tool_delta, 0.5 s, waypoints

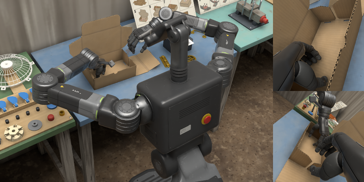R 42 1093 1421, -27 95 -15, -84 -30 -45, 36, tips 15 21 124, 21 72 126, 4 72 125, -12 73 121, -28 75 109. L -140 1193 1334, 0 100 0, -23 0 -97, 44, tips 15 -17 124, 21 -77 125, 4 -76 125, -12 -77 122, -27 -79 109. Base. Camera 1211, 2 69 72, 100 -3 0

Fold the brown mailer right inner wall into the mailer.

R479399500497500500501t500500500i500500500r500500500l500500500 L500501509500500500498t503498501i500500501m500500500r500500500l500501500 B500500500
